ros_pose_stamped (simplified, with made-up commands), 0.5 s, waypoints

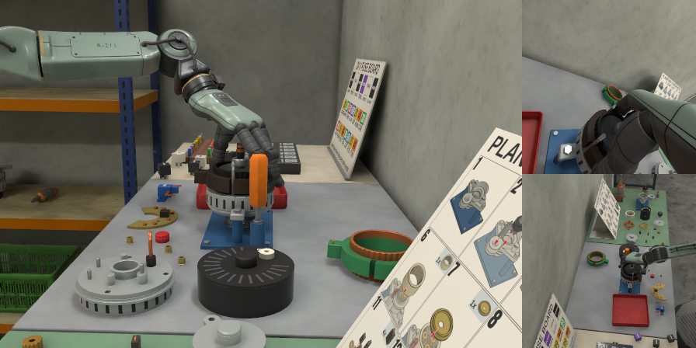R 612 -173 97, 4 -10 -99, 42 -90 11, 115, tips 20 -14 147, 28 128 148, 5 124 151, -16 120 146. Base. Camera 237 -950 323, 45 86 -25, 89 -46 2
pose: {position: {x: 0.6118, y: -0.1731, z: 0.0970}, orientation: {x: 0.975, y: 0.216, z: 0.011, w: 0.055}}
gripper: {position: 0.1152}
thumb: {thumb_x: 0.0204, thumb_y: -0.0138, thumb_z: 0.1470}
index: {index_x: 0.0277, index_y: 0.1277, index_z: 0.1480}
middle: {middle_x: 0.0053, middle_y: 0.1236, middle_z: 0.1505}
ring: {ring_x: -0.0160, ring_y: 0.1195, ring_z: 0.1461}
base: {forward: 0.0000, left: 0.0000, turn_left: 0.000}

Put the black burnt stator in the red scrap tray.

pose: {position: {x: 0.6122, y: -0.1727, z: 0.1105}, orientation: {x: 0.974, y: 0.219, z: 0.013, w: 0.063}}
gripper: {position: 0.1055}
thumb: {thumb_x: 0.0204, thumb_y: 0.0322, thumb_z: 0.1520}
index: {index_x: 0.0267, index_y: 0.1018, index_z: 0.1540}
middle: {middle_x: 0.0053, middle_y: 0.1126, middle_z: 0.1505}
ring: {ring_x: -0.0160, ring_y: 0.1155, ring_z: 0.1461}
base: {forward: -0.0001, left: 0.0000, turn_left: 0.000}
